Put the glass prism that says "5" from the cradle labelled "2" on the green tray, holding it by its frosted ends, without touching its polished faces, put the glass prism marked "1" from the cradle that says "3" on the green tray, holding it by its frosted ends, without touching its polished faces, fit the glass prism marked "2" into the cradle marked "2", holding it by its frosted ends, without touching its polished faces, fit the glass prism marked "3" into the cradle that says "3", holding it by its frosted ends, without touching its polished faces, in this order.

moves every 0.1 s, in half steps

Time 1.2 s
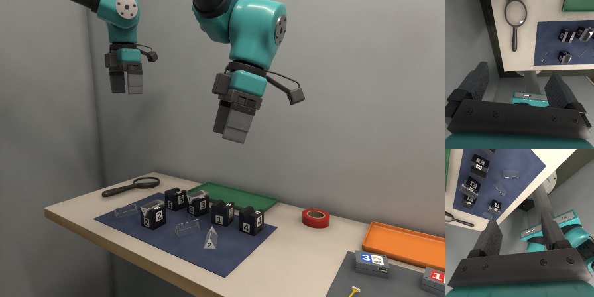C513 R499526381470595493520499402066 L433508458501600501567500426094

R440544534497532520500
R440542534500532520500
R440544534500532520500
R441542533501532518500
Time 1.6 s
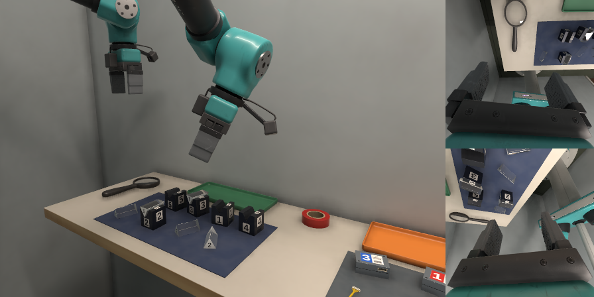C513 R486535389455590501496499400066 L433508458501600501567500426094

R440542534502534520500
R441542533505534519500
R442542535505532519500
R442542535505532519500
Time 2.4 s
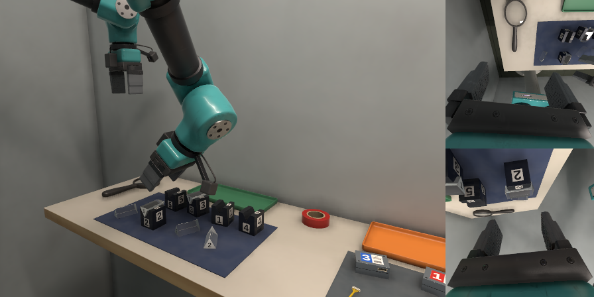C513 R463553402441573535449499414066 L433508458501600501567500426094

R487514507507520511500
R496508502505514507500
R499504502503506502500
R500500500
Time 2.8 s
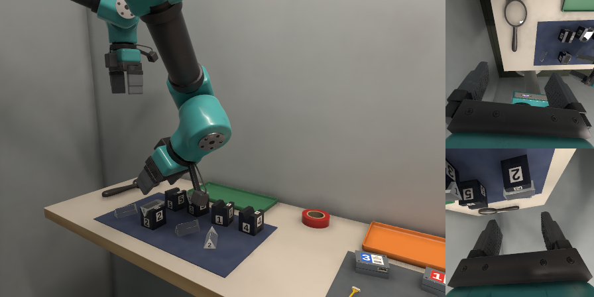C513 R462554403441569542442500419066 L433508458501600501567500426094

hold
hold
R497506498
R494514495
R494530495
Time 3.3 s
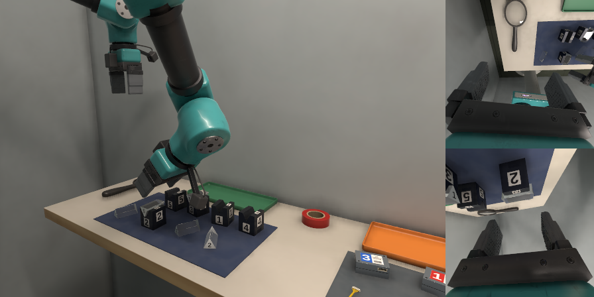C513 R461556402441570542442500418066 L433508458501600501567500426094

R497544495
R498552496
R498552499
R500540500
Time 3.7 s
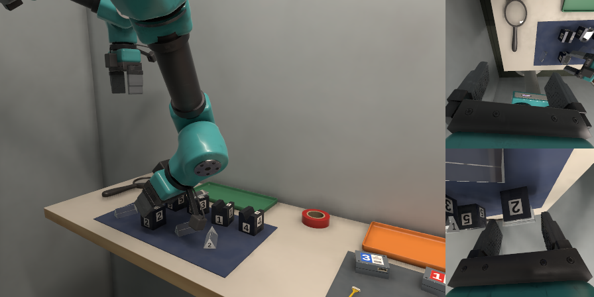C513 R460567402441569542442500418066 L433508458501600501567500426094

R500524500500500500478
R500514500
R500506500
R500502500
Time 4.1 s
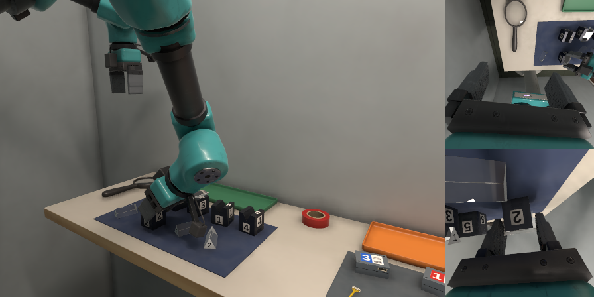C513 R460570402441569542442500418049 L433508458501600501567500426094

hold
hold
R500490500
R500478500
R500466500500498500500
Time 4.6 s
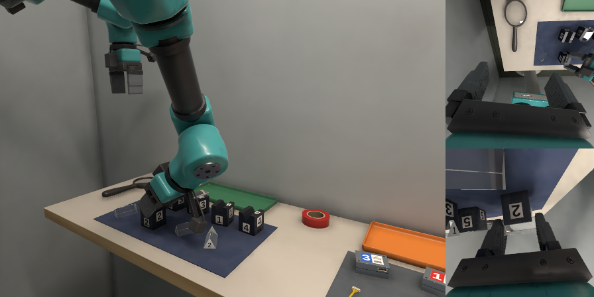C513 R460567402441570541442500418049 L433508458501600501567500426094

R502460501498496499500
R509462505496490492500
R515472510493480487500
R525482517491474483500
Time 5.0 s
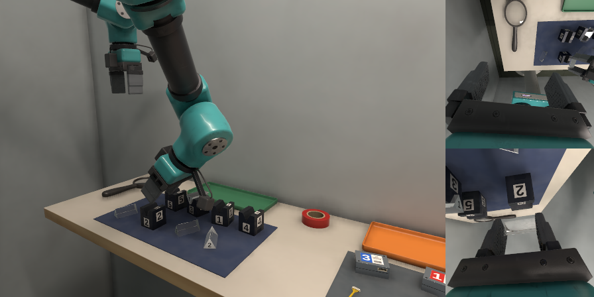C513 R463559403442575532452500412049 L433508458501600501567500426094

R534494522489472479500
R541498525490470477500
R545500530492468478500
R548500530493470477500
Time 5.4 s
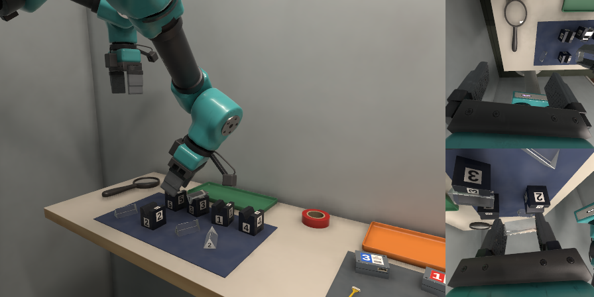C513 R471559408449584516470500405049 L433508458501600501567500426094

R545500530494470475500
R545500530497470475500
R546502531499470476500
R548500530499470476500
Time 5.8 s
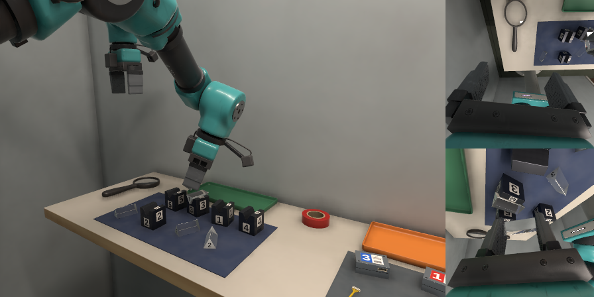C513 R482558415465594502495500400049 L433508458501600501567500426094

R546500531500470474500
R546500531501468476500
R545500530504468475500
R545500530504470475500
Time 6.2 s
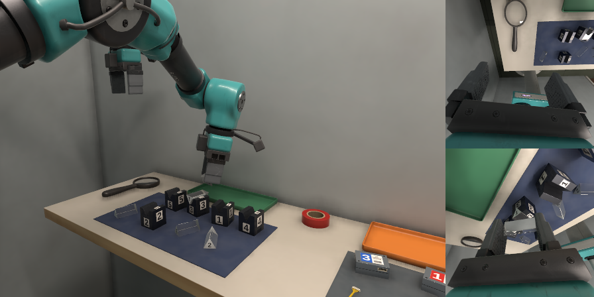C513 R493558422483598497518500402049 L433508458501600501567500426094

R546502531505470474500
R546502531507468475500
R545504530510468477500
R545516530510470477500
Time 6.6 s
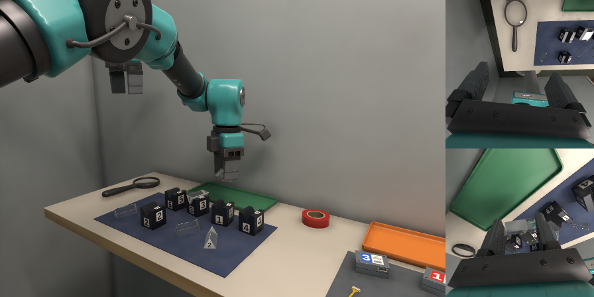C513 R503559428501600500540500408049 L433508458501600501567500426094

R545528527512470479500
R537540524513470477500
R526546518515470478500
R514540511512474484500
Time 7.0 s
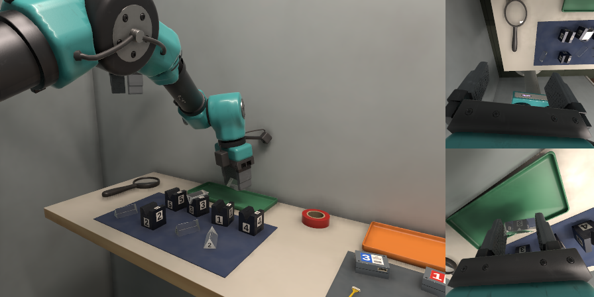C513 R510567433515598511559499420049 L433508458501600501567500426094

R508526506509482489500
R503512502506490492500
hold
hold
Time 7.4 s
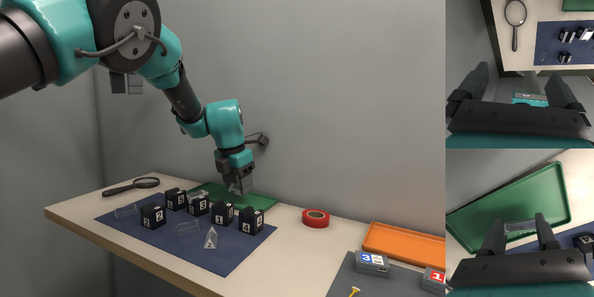C513 R510569434519597515564499424049 L433508458501600501567500426094

hold
R500516500
R501530498500500503500
R501534498
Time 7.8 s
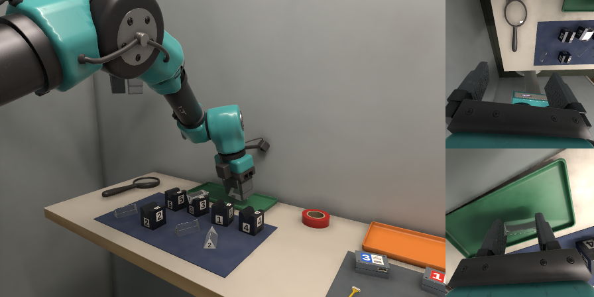C513 R511573433518597515564500423049 L433508458501600501567500426094

R500528500
R497522500500502500500
R500512500
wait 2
R500506500
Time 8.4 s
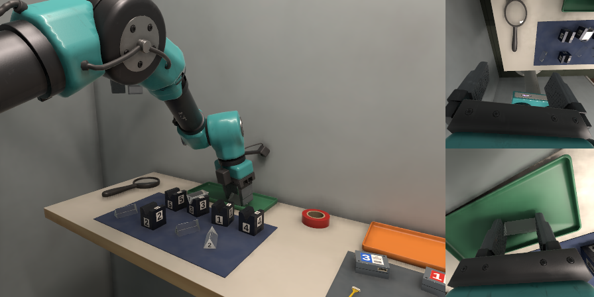C513 R511576434518597515564500423049 L433508458501600501567500426094

R500502500500500500511
hold
hold
hold
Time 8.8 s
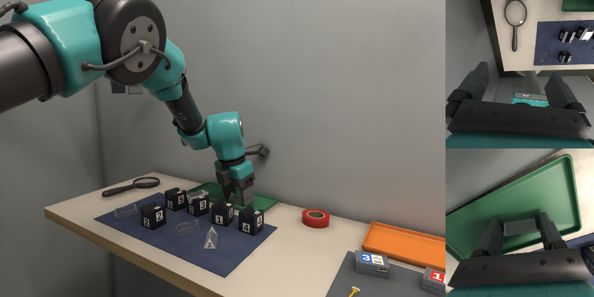C513 R511577433518597515564500423060 L433508458501600501567500426094

R500496500
R500486500
R498470499
R498448499498506503500
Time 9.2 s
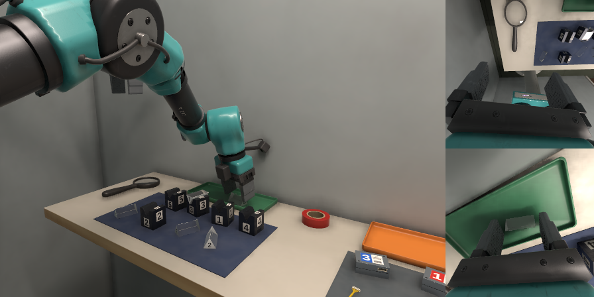C513 R510572433518597515563500422060 L433508458501600501567500426094

R495436496494514508506
R492436494492524514500
R487446490490530515500
R483462489489534517500
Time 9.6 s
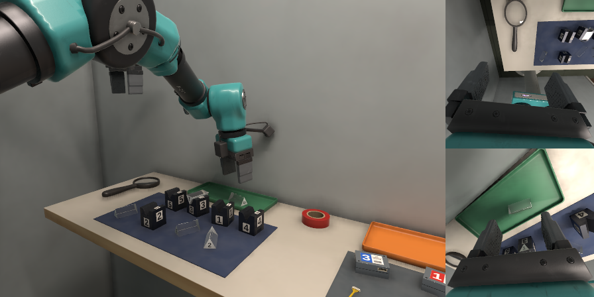C513 R508559432511599507547501412066 L433508458501600501567500426094

R480476487491534518500
R480490484492534519500
R480496484492532519500
R478502485492532519500
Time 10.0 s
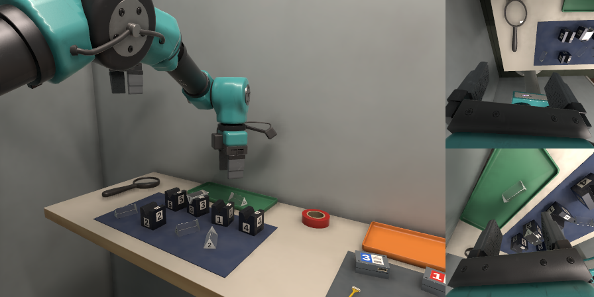C513 R504557428497600500524501403066 L433508458501600501567500426094

R478502485495534519500
R480500484497534520500
R480500484498532522500
R480502484500532520500
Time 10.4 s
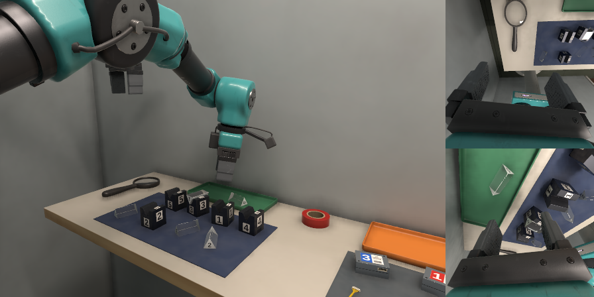C513 R500557425484599500502500400066 L433508458501600501567500426094

R480502484501534518500
R477500484502534520500
R477498484504534521500
R478500485504534521500
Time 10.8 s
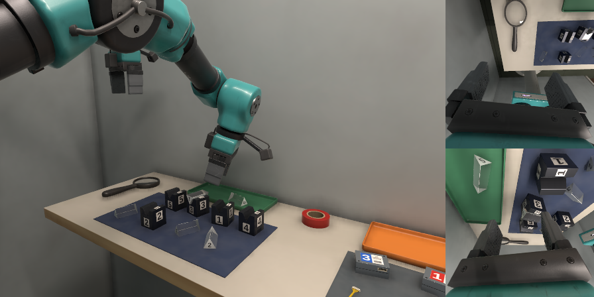C513 R494558422469595509473501404066 L433508458501600501567500426094

R478500485505532519500
R478502485508532519500
R478500485509532517500
R478500485509532517500
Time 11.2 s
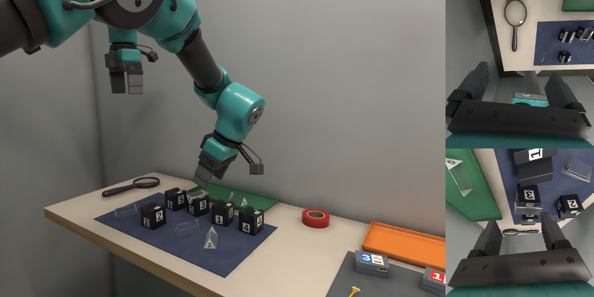C513 R489558419460589523451501413066 L433508458501600500567500426094

R478500485509534517500
R484506488512534517500
R487510490512532514500
R492508494510526513500
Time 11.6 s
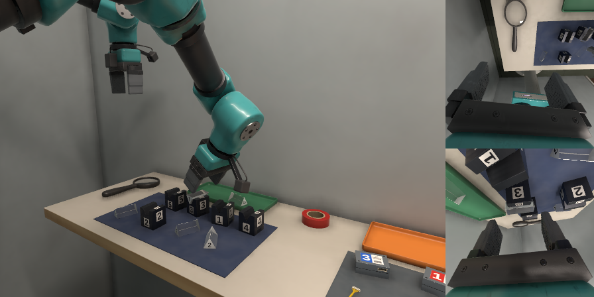C513 R486559416458581541431500428066 L433508458501600501567500426094

R495506496508520509500
hold
R500500500502502501500
hold
